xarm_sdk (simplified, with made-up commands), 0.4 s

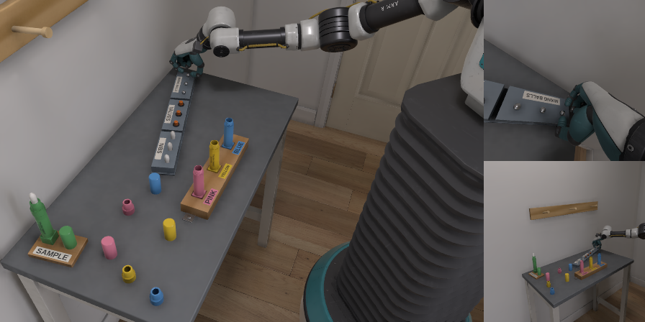R 449 -685 25, 0 0 -100, 65 -76 0, 12, tips 17 28 107, 18 67 107, 6 43 74, -10 40 66, -22 39 60. Base. Camera 817 430 833, -32 -63 -71, -91 41 5
arm.set_servo_cartesian([448.8, -684.6, 25.4, -179.9, 0.0, 40.3])
arm.set_gripper_position(109)
arm.move_thumb(17.3, 27.8, 106.6)
arm.move_index(17.6, 66.6, 107.4)
arm.move_middle(6.3, 43.5, 74.4)
arm.move_ring(-10.1, 40.5, 66.4)
arm.move_little(-21.7, 39.3, 59.8)
base.move(0.0, 0.0, 0.0)

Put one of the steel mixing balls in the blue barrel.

arm.set_servo_cartesian([448.8, -684.1, 19.0, -180.0, 0.0, 40.3])
arm.set_gripper_position(105)
arm.move_thumb(17.5, 28.5, 105.9)
arm.move_index(17.6, 66.7, 107.8)
arm.move_middle(6.3, 43.5, 74.6)
arm.move_little(-21.5, 39.3, 59.9)
